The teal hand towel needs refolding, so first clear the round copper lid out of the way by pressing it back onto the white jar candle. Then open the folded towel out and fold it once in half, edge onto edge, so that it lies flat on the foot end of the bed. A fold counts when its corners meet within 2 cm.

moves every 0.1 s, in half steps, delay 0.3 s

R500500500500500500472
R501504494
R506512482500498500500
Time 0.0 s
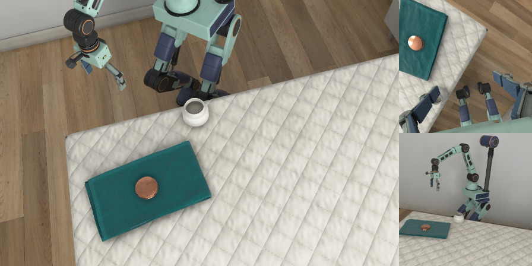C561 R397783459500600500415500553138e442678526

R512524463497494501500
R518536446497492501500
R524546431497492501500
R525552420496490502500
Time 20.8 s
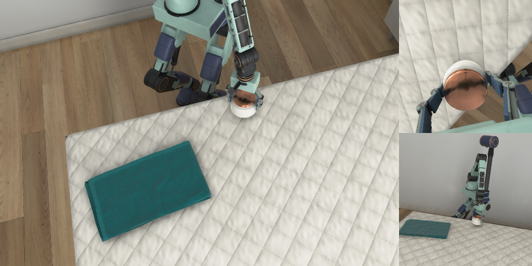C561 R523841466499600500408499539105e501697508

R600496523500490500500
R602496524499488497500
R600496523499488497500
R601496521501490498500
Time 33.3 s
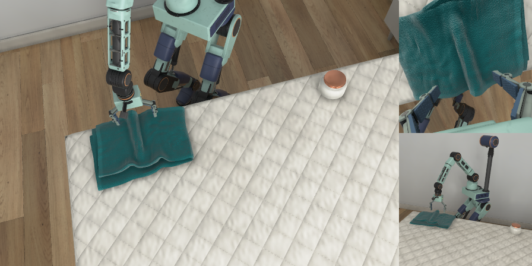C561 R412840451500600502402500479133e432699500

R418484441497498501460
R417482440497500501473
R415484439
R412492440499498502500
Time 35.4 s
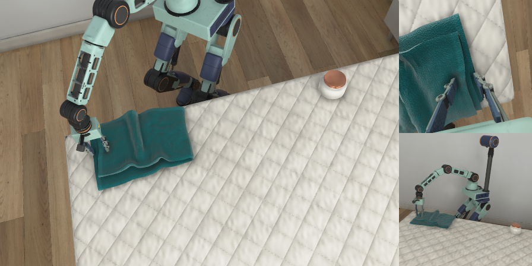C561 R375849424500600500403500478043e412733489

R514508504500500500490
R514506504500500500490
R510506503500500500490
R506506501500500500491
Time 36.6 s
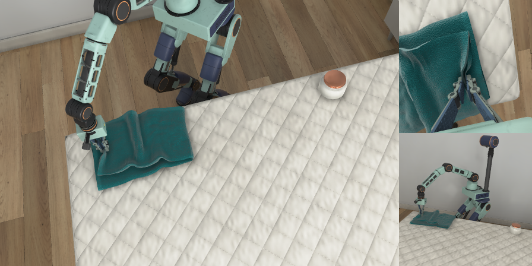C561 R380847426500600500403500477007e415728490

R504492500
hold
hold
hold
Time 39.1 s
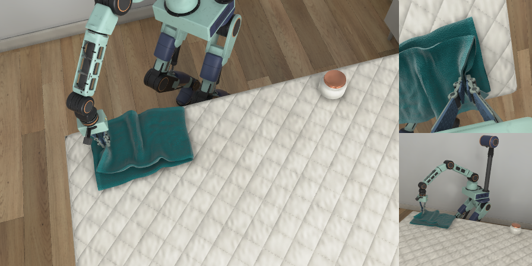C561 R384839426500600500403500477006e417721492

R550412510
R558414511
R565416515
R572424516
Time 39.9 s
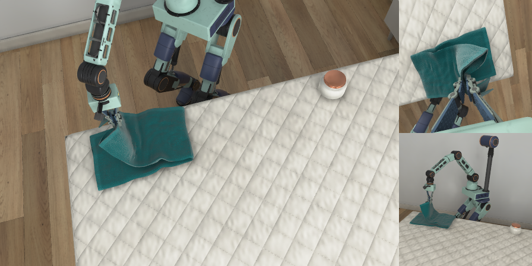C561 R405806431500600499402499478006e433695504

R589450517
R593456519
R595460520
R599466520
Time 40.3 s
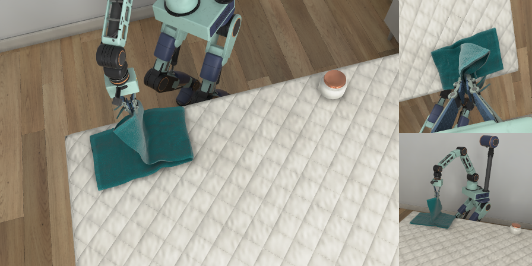C561 R423792435499600499402499478006e443685512

R601470521
R601478521
R601484521
R602488520
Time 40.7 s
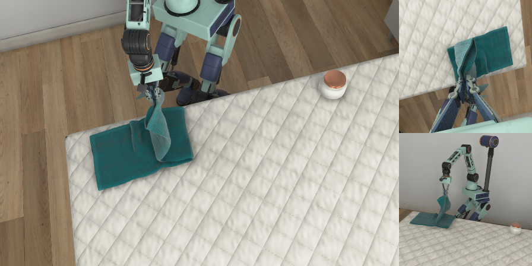C561 R444783439499600499402499478006e452679520

R602494520
R605500522
R604508521
R602514520
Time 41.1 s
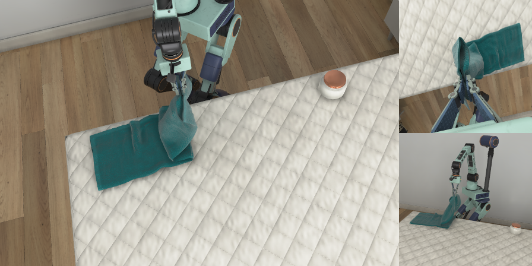C561 R466779444499600500402499478006e459676525

R601518521
R601524521501500498500
R599528520
R596534518
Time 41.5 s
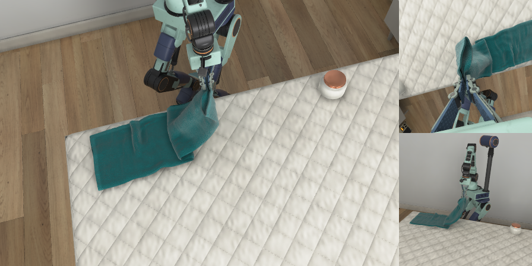C561 R489781448499600500402499478006e465676525

R595540520
R593548519
R590552520
R587558518
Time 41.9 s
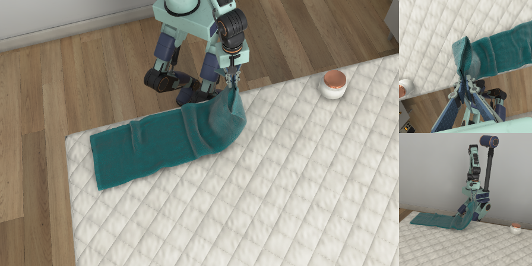C561 R511787453499600500402499478006e472678521

R581562517
R577570515
R571572513
R557566512
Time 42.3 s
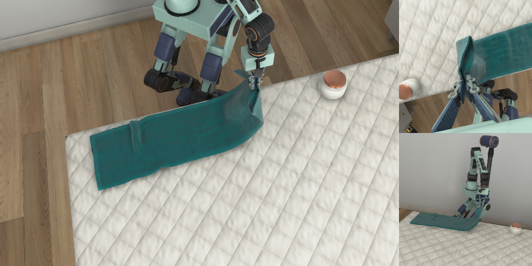C561 R531799457499600500402499478006e481684514

R548558509
R542556508
R537560508
R533562507
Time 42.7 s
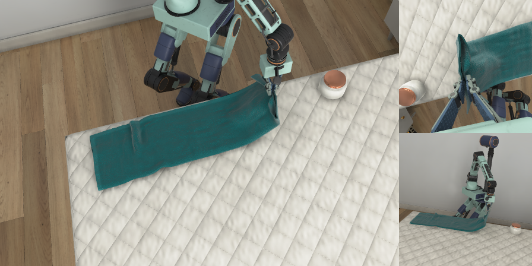C561 R546814460499600500402499478006e492693507

R529562505
R529564505
R528564507
R527562506
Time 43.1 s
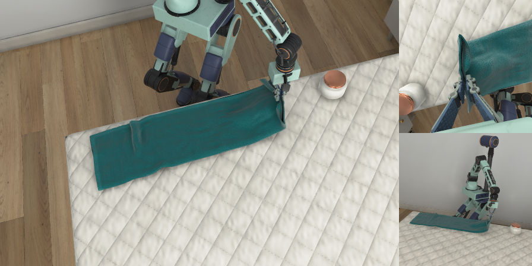C561 R554827462499600500402499478006e501701502

R525560505
R520548502
R515532502
R508514502
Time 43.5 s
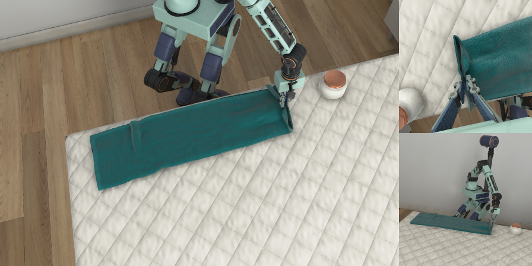C561 R561842463499600500402499478006e508711499

hold
hold
hold
hold
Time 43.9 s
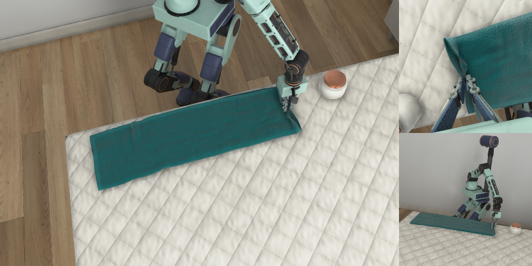C561 R564849464499600500402499478006e512717498

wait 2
R502500501500500500530
R502498501
R500494500
R498486499
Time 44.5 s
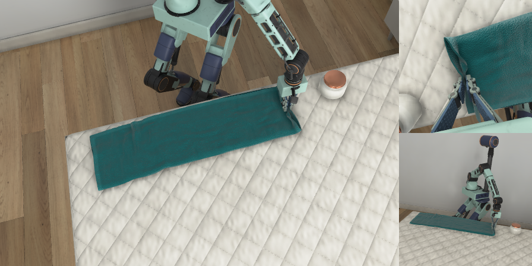C561 R564849464500600500402500478006e512717498

R498468499
R499450502
R490440510
R478436517
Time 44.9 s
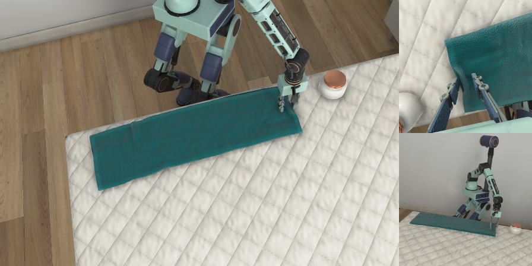C561 R564847464500600500402500478036e512716498

R475432523
R478436522
R487462515
R495490504
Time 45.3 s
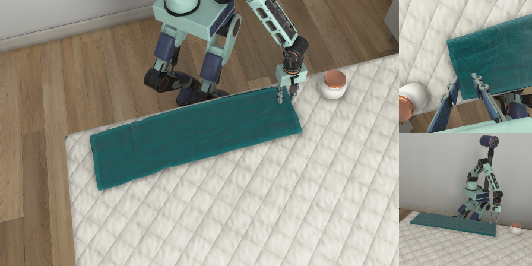C561 R561833467500600499402500478036e507706502

hold
R500500500
R499500502500500500507
R498506508
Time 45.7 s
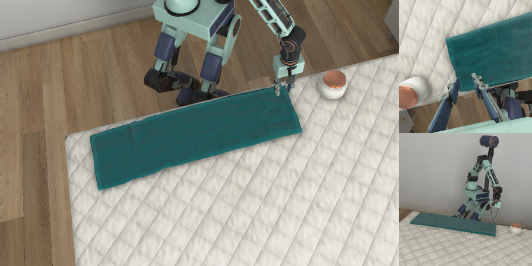C561 R559826469500600500402500478036e503699506

R495514520
R492528542
R491542559
R490558561
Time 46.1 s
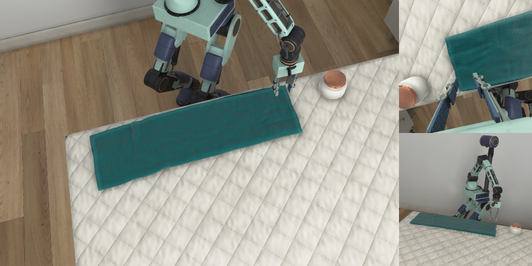C561 R558827470500600500402500478043e503699507

R491568552501500498500
R493562528
R497550510
R500536500
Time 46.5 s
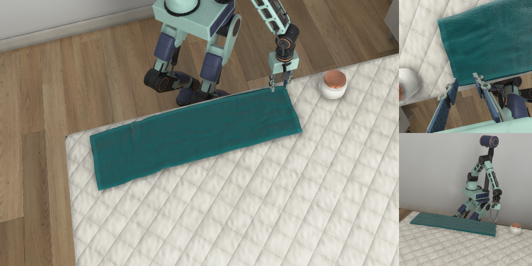C561 R556838482500600500402500478043e506699509

R501526498
R500512500
R500504500
hold
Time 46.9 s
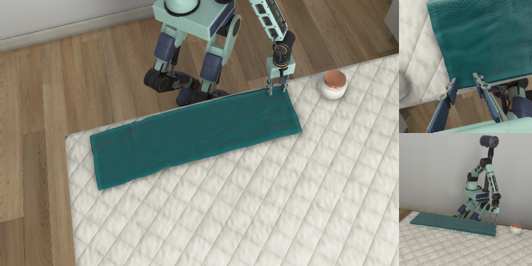C561 R556848485500600500402500478043e511705507

hold
R500500500500500500490
R501500498500500500490
R502500497500500500490
R501500498500500500490
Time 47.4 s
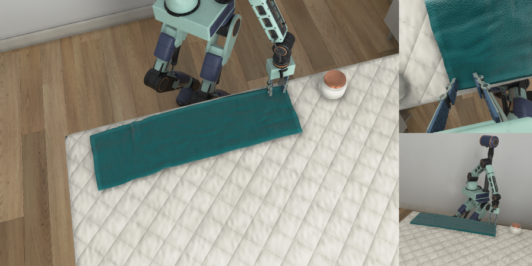C561 R556849485501600500402501478043e512706507

R501500498500500500490
R499502497500500500490
R499502497500500500490
R499502497500500500491
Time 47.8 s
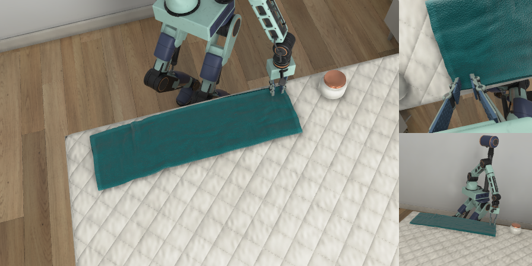C561 R556849484501600500402501478023e512706506

R502500497
R502498497500500500495
hold
R501496498
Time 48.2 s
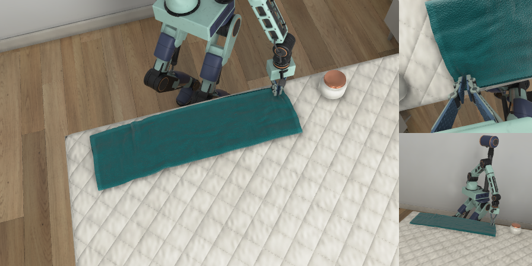C561 R556849484500600500402501478007e512706506

hold
R501496498
R500496500
R501490498
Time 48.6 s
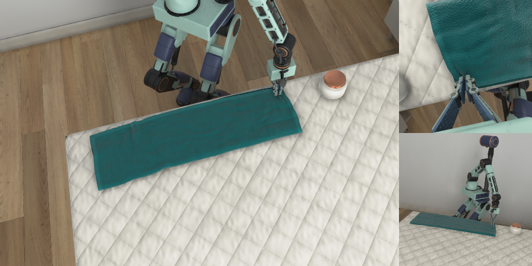C561 R556849483501600500402501478003e511706506

R501470494
R503448488
R504434481
R506434478
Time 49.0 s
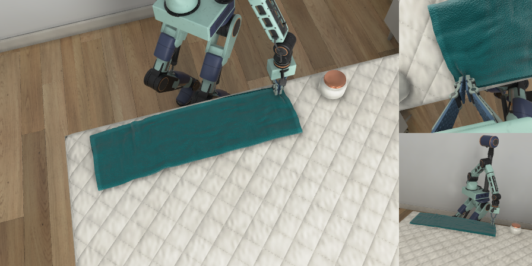C561 R556847483501600500402501478003e511705506

R504456486
R500486496
hold
hold
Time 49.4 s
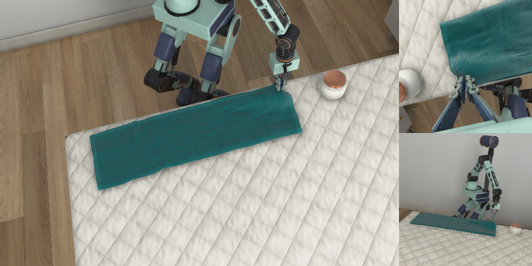C561 R557833479501600500402501478003e505699508

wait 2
R501490494
R503474483
R508456463499500502500
R511444444
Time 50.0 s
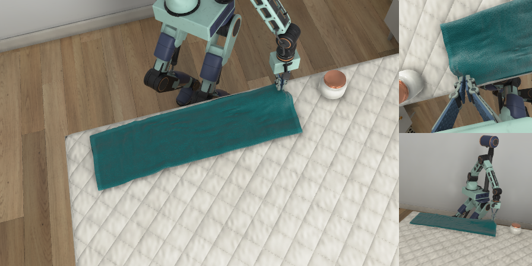C561 R557832479500600500402500478003e505698509

R516438428
R518438418
R517448411
R520456405
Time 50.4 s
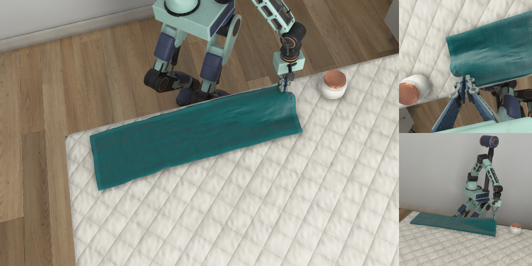C561 R559822469500600500402500478003e502697508

R520468401
R522476397497498498500
R522488395491498495500
R523498393489500491500
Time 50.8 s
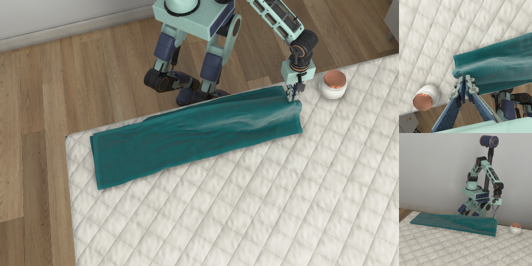C561 R563811449499600501402500478003e502703502

R524510391484500488500
R521520392478500485500
R522530397475500483500
R520540401473500482500
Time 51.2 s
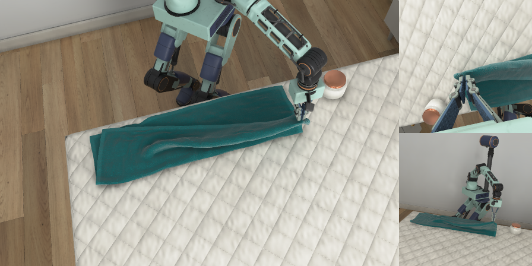C561 R567809429502600497403501477003e506718493

R520554405473500482500
R520562414473500482500
R517566427476500486500
R513564441479502488500
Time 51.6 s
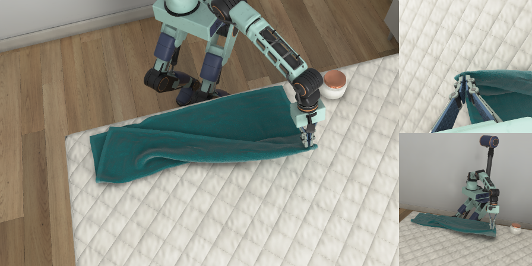C561 R571817404514597479403509476003e507732487

R513562454483502490500
R509562464486500492500
R508564470488498493500
R507562472490500494500
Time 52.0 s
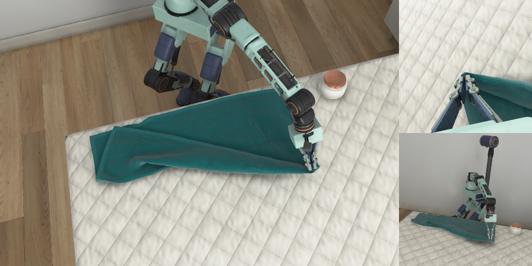C561 R574832390522591465404514475003e508746483

R506550478491500495500
R505534487
R502514492497500498500
hold
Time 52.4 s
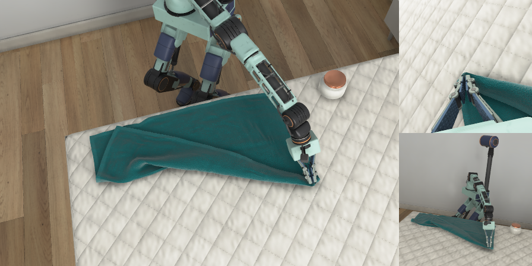C561 R575845384526587459405516474003e509761483

hold
hold
R501500498501500498533
R501498498
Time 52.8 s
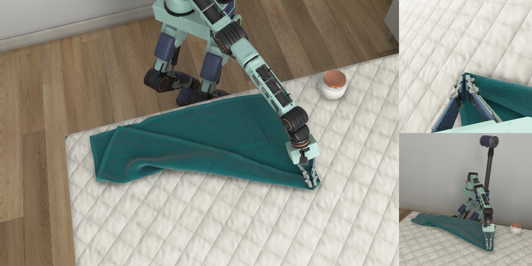C561 R576848382527586457405517474003e509767483

R500494500
R500488500
R500468500
R499454502
R491446511
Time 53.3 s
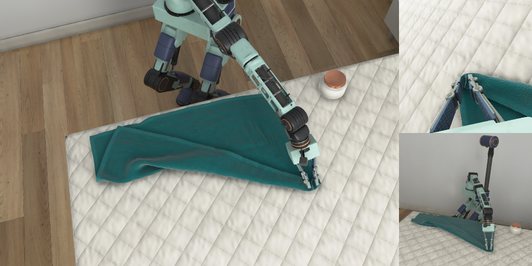C561 R576848382528586457405518474022e509766483

R484452523
R480452530
R481458528
R487476518
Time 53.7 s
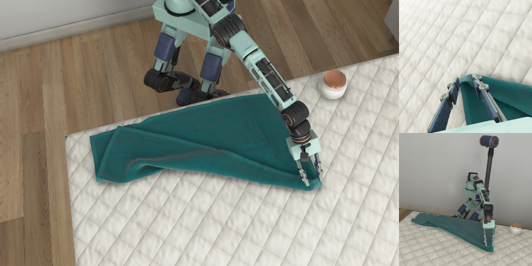C561 R575839383528586457405518474037e507753482

hold
hold
hold
hold
